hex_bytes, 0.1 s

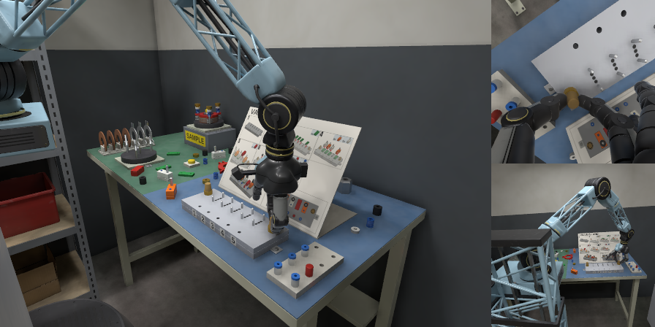R 69 379 637, -1 99 15, -10 -15 98, 13, tips 0 -21 175, 30 103 172, 0 15 177, -30 108 170. Base. Camera 443, 0 35 94, 100 0 0

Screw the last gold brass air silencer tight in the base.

8008008008037A2A85FFF8008008008007ED8088008008008007DD815800800800
